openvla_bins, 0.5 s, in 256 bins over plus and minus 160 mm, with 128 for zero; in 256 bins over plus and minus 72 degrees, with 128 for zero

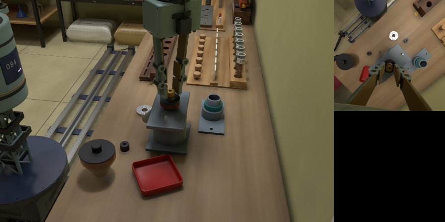R 9 -67 890, -1 82 57, 84 -30 45, 34. Camera 637, 1 -82 -57

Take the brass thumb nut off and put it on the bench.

128 128 128 127 193 173 50
